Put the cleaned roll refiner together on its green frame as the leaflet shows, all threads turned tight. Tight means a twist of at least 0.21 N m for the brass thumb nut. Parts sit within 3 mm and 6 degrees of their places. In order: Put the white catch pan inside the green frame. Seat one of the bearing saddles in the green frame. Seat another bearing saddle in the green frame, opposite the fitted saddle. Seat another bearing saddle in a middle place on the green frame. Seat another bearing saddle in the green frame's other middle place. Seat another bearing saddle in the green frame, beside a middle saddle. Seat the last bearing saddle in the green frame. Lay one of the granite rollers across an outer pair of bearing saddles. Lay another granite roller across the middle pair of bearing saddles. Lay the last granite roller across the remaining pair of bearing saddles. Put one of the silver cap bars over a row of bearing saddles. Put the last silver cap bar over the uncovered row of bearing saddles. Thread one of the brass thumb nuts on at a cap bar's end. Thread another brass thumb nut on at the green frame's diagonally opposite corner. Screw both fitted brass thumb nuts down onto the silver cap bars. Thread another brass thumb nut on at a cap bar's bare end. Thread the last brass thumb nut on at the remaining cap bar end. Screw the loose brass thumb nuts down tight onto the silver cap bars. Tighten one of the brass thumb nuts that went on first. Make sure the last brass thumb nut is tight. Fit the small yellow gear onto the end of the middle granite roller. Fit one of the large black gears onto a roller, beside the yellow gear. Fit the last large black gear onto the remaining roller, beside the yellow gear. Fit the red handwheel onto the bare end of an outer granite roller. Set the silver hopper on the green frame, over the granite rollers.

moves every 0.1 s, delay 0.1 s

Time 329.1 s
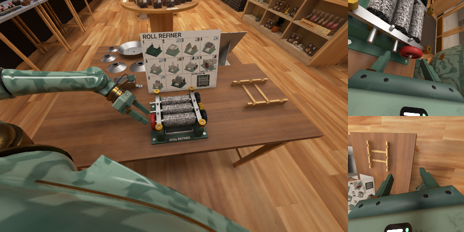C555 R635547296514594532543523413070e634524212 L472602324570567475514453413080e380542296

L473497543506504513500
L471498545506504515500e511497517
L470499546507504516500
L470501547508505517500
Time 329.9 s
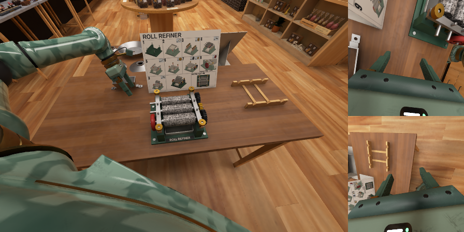C555 R635547296514594532543523413070e634524212 L448601362532593484517477404080e391541310

L469501548509504516500e523495520
L470501547509504515500
L471500546508504513500
L475500539507503511500
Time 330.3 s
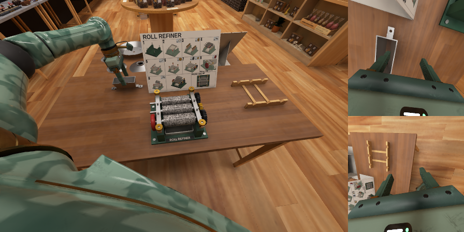C555 R635547296514594532543523413070e634524212 L435602382510599494514492401080e401540318

L482500530505502508500
L488500519504502505500
L493501510
L496501505
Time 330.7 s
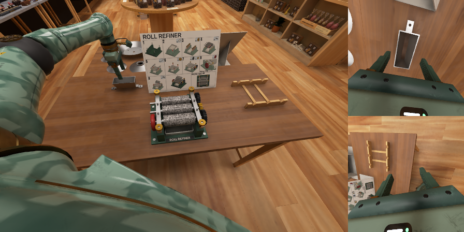C555 R635547296514594532543523413070e634524212 L428602394501600500511499401080e410541324

hold
hold
hold
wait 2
L500508498500499501497
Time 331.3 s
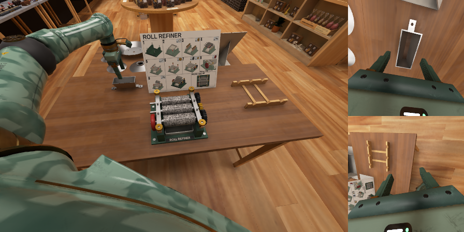C555 R635547296514594532543523413070e634524212 L428602395500600500511500401080e411541325

L499517496
L499523497500499501500
L500524498
L500521499
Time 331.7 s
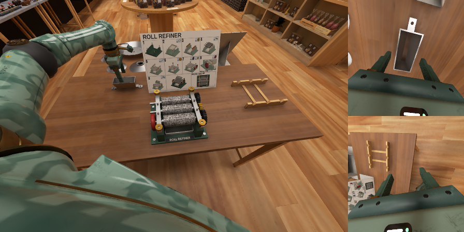C555 R635547296514594532543523413070e634524212 L428609394499600500513500401077e411544324

L500515500
L500508500
hold
hold
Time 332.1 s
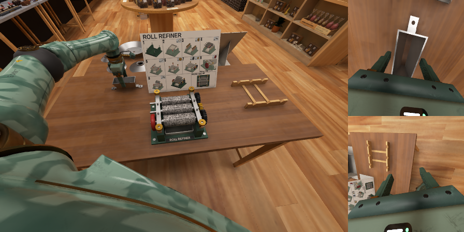C555 R635547296514594532543523413070e634524212 L428616394499600500513500401077e412547325

hold
L500499499500500500460
L500499499500500500460
L499499500500500500460
L500499500500500499490
